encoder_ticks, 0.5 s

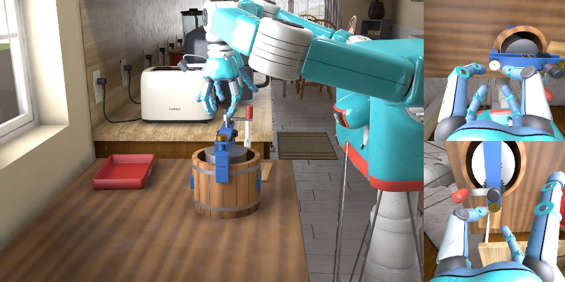R joints 108 49 -80 99 113 -90 126, 428 -116 273, 0 0 -100, 59 -81 0, 39, tips 0 -26 123, 95 0 110, 0 27 123, -95 0 110. L joints 103 35 -69 87 -75 98 24, 447 52 277, 0 0 -100, 63 -77 0, 41, tips 0 27 123, 28 0 123, 0 -28 123, -28 0 123. Torso joints 435. Base. Camera 453 1204 534, 2 -96 -28, -100 -1 -3
3273,2606,1142,3179,3329,1030,3485,39,0,-26,123,95,0,110,0,27,123,-95,0,110,3220,2449,1259,3035,1197,3161,2324,41,0,27,123,28,0,123,0,-28,123,-28,0,123,435,0,0,2048

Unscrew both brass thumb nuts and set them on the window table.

3221,2598,1116,3217,3273,1082,3509,34,0,-25,123,97,0,108,0,25,123,-97,0,108,3166,2438,1228,3068,1147,3107,2334,34,0,25,124,24,0,123,0,-24,123,-24,0,123,435,0,0,2048
